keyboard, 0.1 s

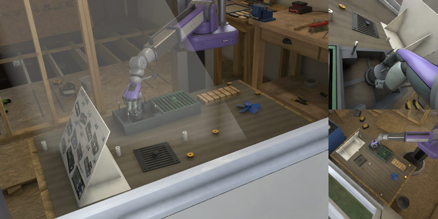R -190 800 1470, 1 100 -1, -33 -1 -94, 39, tips 15 19 122, 24 74 123, 5 72 123, -8 29 64, -17 31 57. Base. Camera 870, -3 48 88, 100 7 0

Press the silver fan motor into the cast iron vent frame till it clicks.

> x15
